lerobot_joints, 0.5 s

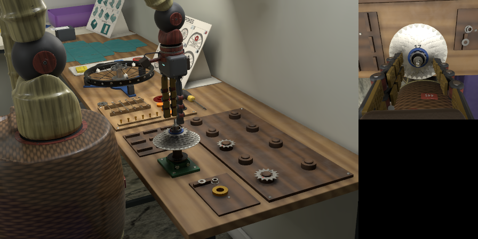R joints -8 -8 39 121 0 29 2, 381 50 971, 0 0 -100, 9 -100 0, 53. Torso joints 269. Camera -1 -1190 1487, 28 88 -38, 94 -32 -6
{"j1.pos": -7.9, "j2.pos": -7.9, "j3.pos": 38.5, "j4.pos": 120.8, "j5.pos": 0.2, "j6.pos": 28.6, "j7.pos": 2.4, "grip.pos": 40, "t1.pos": 268.9}

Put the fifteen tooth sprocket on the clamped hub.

{"j1.pos": 3.5, "j2.pos": -0.6, "j3.pos": 36.3, "j4.pos": 111.4, "j5.pos": 0.6, "j6.pos": 33.0, "j7.pos": -20.4, "grip.pos": 56, "t1.pos": 268.9}
